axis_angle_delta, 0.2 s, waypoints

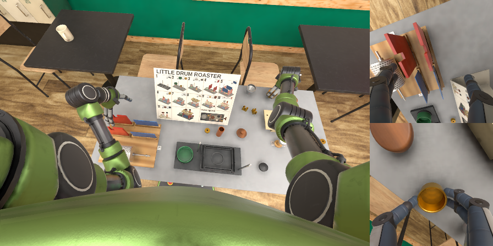R 712 -492 24, 0 0 -100, -77 64 0, 48, tips 0 -33 145, 12 32 147, -12 33 147. L 424 355 165, 0 0 -100, 92 -40 0, 126, tips 0 75 145, 12 -74 147, -12 -74 147. Base. Camera 94 5 836, 40 4 -91, 10 -100 0

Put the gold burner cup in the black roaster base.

right position: -0.2 1.1 4.5; gripper: 3.3; thumb: 0.0 1.7 -0.4; index: 0.0 -1.4 -0.3; middle: 0.0 -1.3 -0.3
left position: 0.0 0.0 0.0; thumb: 0.0 0.0 0.0
base: 0.0 0.0 0.0
